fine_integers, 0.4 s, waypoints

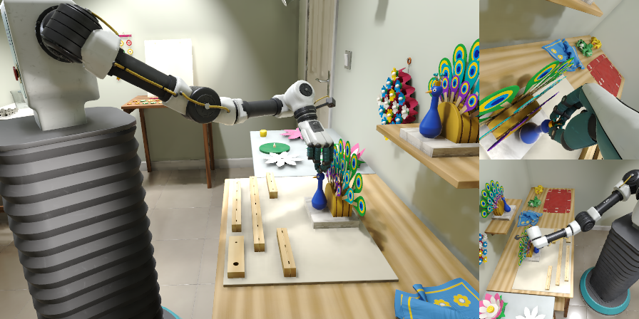R 569 -402 948, -2 0 -100, -23 -97 1, 6, tips 15 35 125, 24 57 126, 6 55 125, -10 40 65, -21 40 59. Base. Camera -149 -1041 1332, 53 77 -35, 82 -57 -4
56907,-40214,94792,31164,-3574,-315,629,1483,3481,12472,2371,5699,12574,585,5521,12520,-1002,3991,6479,-2107,3958,5880,0,0,0

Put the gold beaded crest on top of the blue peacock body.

56894,-40177,94408,31166,-3565,-320,319,1537,3659,12429,2373,5459,12537,583,5446,12436,-1009,3988,6469,-2072,3960,5902,-6,-13,1
